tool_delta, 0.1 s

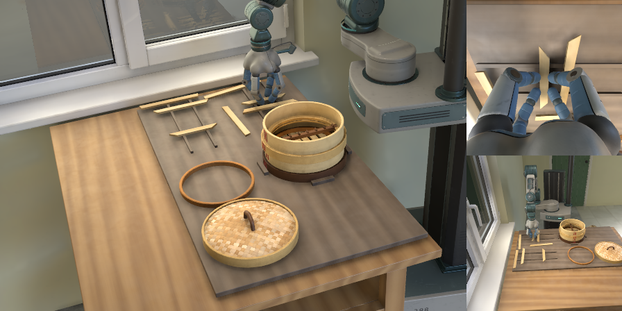R 12 1005 1884, 0 100 0, -46 0 -89, 26, tips 0 -23 158, 23 0 158, 0 23 158, -23 0 157. Base. Camera 1045, -4 54 84, 100 8 0

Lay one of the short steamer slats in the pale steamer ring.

R500500500500500500487t500505498i492500497m500492497r508500497
